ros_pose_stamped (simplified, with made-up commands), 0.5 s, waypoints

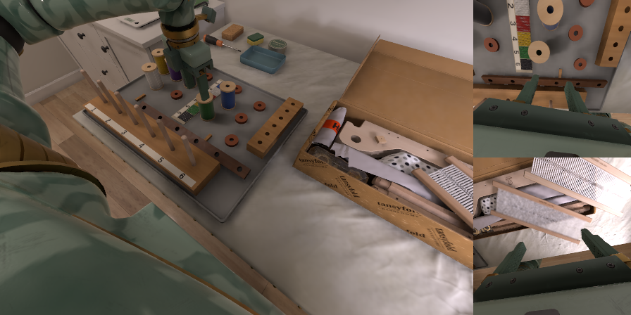R 537 -430 324, 0 0 -100, 0 -100 0, 110. L 459 362 159, 6 0 -100, -19 -98 -1, 52. Base. Head 36 57. Camera 194 42 464, 44 32 -84, 59 -80 0
right_pose: {position: {x: 0.5372, y: -0.4301, z: 0.3239}, orientation: {x: 1.000, y: 0.000, z: 0.001, w: 0.001}}
right_gripper: {position: 0.1100}
left_pose: {position: {x: 0.4592, y: 0.3616, z: 0.1586}, orientation: {x: -0.995, y: 0.093, z: -0.030, w: 0.001}}
left_gripper: {position: 0.0521}
base: {forward: 0.0000, left: 0.0000, turn_left: 0.000}
head: {pan: 0.635, tilt: 0.998}

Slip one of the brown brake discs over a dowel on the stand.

right_pose: {position: {x: 0.5373, y: -0.4302, z: 0.3231}, orientation: {x: 1.000, y: 0.000, z: 0.000, w: 0.000}}
left_pose: {position: {x: 0.5656, y: 0.2950, z: 0.1063}, orientation: {x: -0.999, y: 0.052, z: 0.006, w: 0.009}}
base: {forward: -0.0001, left: 0.0000, turn_left: 0.000}
